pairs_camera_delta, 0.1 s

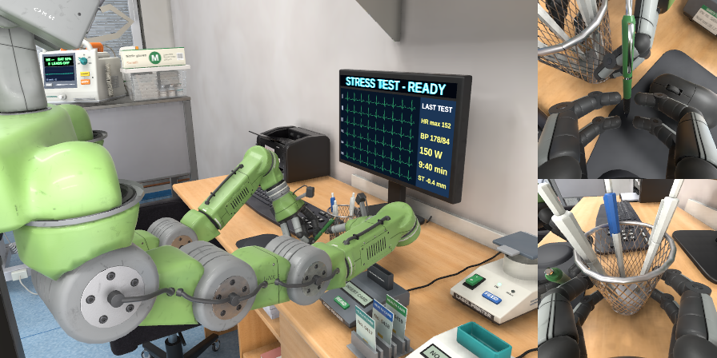R 204 149 1157, -29 21 93, 93 -15 32, 72, tips 18 -45 147, 18 43 146, -18 41 147, -18 -43 147. L 110 171 1144, 52 85 5, -40 29 -87, 15, tips 18 16 131, 18 -16 131, -18 -15 130, -18 16 131. Camera 544, -5 -95 -30

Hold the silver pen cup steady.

R: position x=+0 y=+0 z=+0 grip=-15 thumb thumb_x=+0 thumb_y=+9 thumb_z=+0 index index_x=+0 index_y=-14 index_z=-1 middle middle_x=+0 middle_y=-13 middle_z=-2 ring ring_x=+0 ring_y=+14 ring_z=-1 | L: position x=+0 y=+0 z=+0 grip=-7 thumb thumb_x=+0 thumb_y=-2 thumb_z=+0 index index_x=+0 index_y=+5 index_z=+0 middle middle_x=+0 middle_y=+5 middle_z=+0 ring ring_x=+0 ring_y=-5 ring_z=+0
